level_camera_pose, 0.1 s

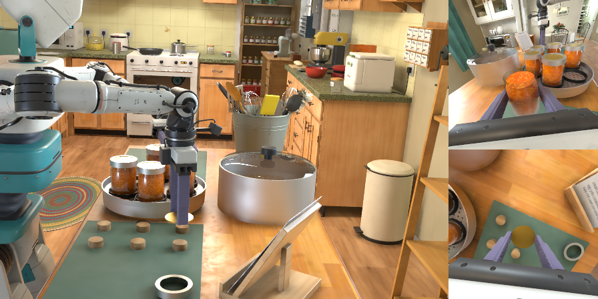R -83 470 1163, 1 100 0, 29 0 -96, 64. L -113 464 1674, 37 35 -86, -92 0 -40, 72. Camera 561, 1 26 97, 100 -5 0
R479617541501600500529500404064 L472616669537535414408500460072

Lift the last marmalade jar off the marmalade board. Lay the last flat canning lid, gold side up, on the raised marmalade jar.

R476607548500600500540500409054 L471603666533534412406500465061
